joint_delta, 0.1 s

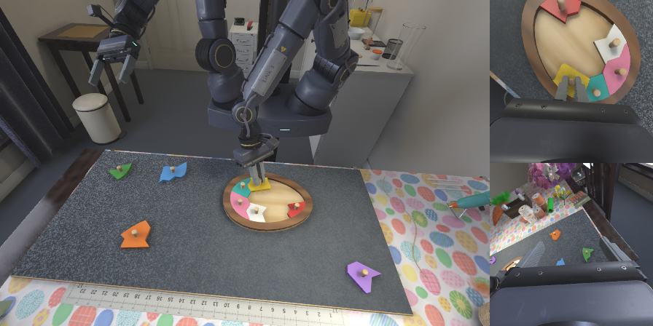R joints 47 -19 -24 132 67 45 77, 290 -459 294, 85 -9 -52, -25 -94 -25, 110. L joints -45 59 -4 106 -54 41 132, 392 -24 44, 26 24 -94, 67 -74 0, 13. Torso joints 500. Base. Camera 870 -42 593, -71 -4 -71, -8 100 3

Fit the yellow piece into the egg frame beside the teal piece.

L500500501500500500500517 B500500500
